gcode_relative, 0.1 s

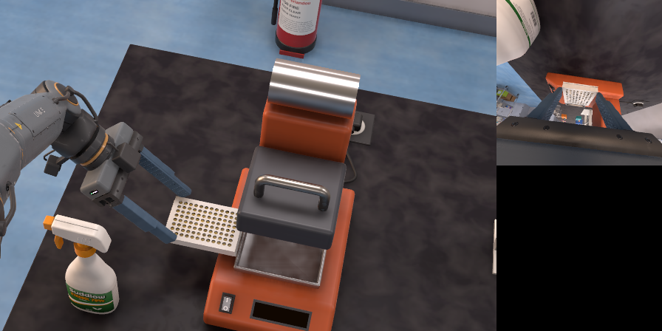R 588 429 117, 50 -50 -70, 71 71 0, 84. Camera 210 -262 1253, 37 49 -79, 84 -54 6

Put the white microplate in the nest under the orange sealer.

G91 G1 X7.3 Y-7.7 Z-0.5 A0.0 B0.0 C0.0 S77.9
